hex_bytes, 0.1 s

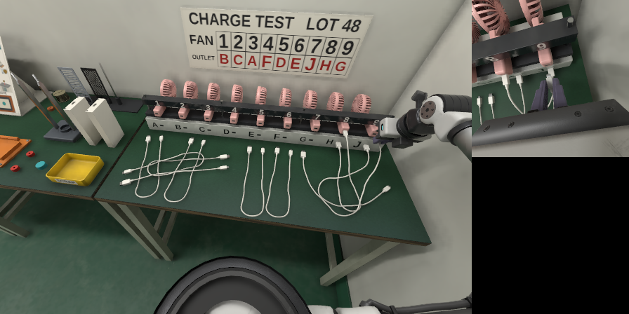R 449 456 469, 7 86 50, 99 0 -14, 11. Base. Camera 1338, 0 75 66, 100 0 0

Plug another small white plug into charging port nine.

8097FE814800800800FF5800800800
